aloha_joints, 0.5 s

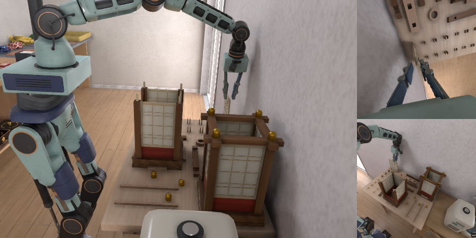R joints -19 70 -21 46 34 66 88, 698 188 195, 0 21 -98, -100 0 0, 24. Torso joints 431. Base. Camera 473 -1001 601, 0 91 -41, 100 2 4
[-0.330, 1.220, -0.360, 0.810, 0.597, 1.155, 1.527, 0.17, 0.431, 0.000, 0.000, 0.000]

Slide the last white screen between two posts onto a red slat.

[-0.326, 1.248, -0.352, 0.806, 0.600, 1.131, 1.518, 0.17, 0.431, 0.000, 0.000, 0.000]
